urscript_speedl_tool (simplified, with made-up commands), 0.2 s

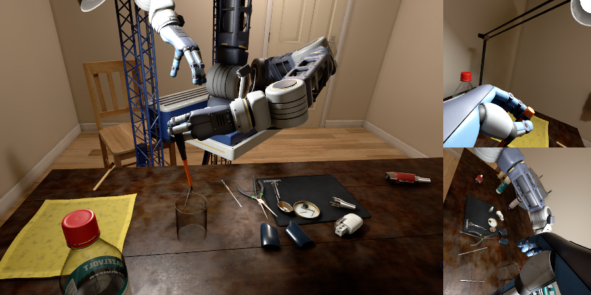R -81 132 647, 0 100 0, 78 0 -62, 81, tips 13 -10 103, 18 89 104, 3 90 105, -11 90 102. L -81 196 475, -73 44 52, 62 11 78, 12, tips 13 -26 105, 20 -50 106, 5 -52 105, -9 -36 47. Camera 452, 1 45 89, 100 -3 0

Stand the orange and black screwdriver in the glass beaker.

right: speedl(in_tool([0.000, 0.000, 0.000, 0.00, 0.00, 0.00]), a=5)
right: rq_move(0)
right: set_thumb([0.000, 0.000, 0.000])
right: set_index([0.000, 0.000, 0.000])
right: set_middle([0.000, 0.000, 0.000])
right: set_ring([0.000, 0.000, 0.000])
left: speedl(in_tool([0.000, 0.000, 0.000, 0.00, 0.00, 0.00]), a=5)
left: rq_move(255)
left: set_thumb([0.000, 0.000, 0.000])
left: set_index([0.000, 0.000, 0.000])
left: set_middle([0.000, 0.000, 0.000])
left: set_ring([0.000, 0.000, 0.000])
